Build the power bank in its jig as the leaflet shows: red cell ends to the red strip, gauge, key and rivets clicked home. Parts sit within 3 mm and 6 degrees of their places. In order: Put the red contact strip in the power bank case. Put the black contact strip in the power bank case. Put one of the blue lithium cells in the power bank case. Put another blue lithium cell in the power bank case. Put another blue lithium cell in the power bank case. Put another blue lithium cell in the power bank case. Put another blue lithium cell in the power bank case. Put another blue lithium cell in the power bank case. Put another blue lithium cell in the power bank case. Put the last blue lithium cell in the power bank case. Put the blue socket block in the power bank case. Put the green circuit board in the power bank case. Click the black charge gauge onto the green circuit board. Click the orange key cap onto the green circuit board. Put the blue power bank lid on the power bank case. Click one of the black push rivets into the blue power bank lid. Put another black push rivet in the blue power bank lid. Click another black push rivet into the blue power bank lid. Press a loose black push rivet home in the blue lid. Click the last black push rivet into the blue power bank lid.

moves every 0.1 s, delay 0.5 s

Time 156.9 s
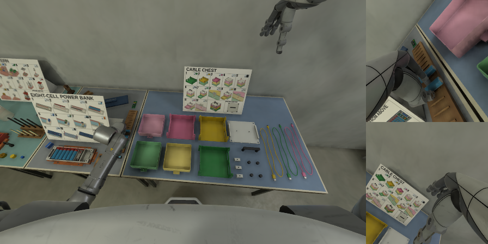C555 R575559375500600500502500600104t509490633i525612635m507613635r489613631e635540296 L406690357479598502491500400004t516466634i518437636m506453576r489457567e403640244

L503479499t502487496i501512496m500499497r500499498
L507473499t501492498i500508498r500498499
L507463499r500499500
L504454498500501500500t502491497i501509497
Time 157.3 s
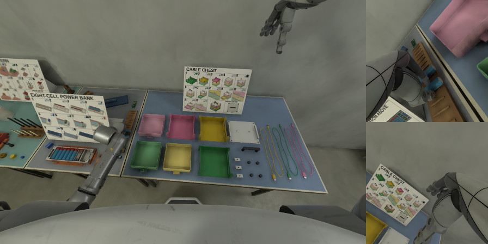C555 R575559375500600500502500600104t509490633i525612635m507613635r489613631e635540296 L406690357479598502491500400005t516465634i518437636m507453572r489456563e402640244

L496451496500505500500t502489497i502511496
L485454492499511500500t502487496i502513495
L466467484497523501500t502485495i502514495
L450481475495534501500t503483495i503515495r500500499
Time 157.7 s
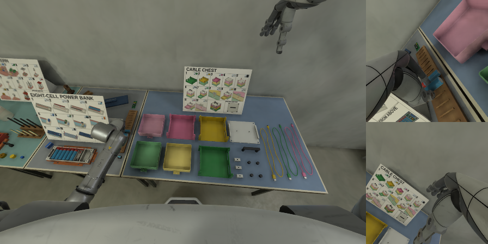C555 R575559375500600500502500600104t509490633i525612635m507613635r489613631e635539296 L408682356479598502491500400005t516465634i517436636m507452568r489454560e401639245

L442490470495540501500t503481494i503517494
L441494470496541501500t503482494e435430480
L441497470496541502500t503482494e449433489
L443500472497540503500t503482494e463442497
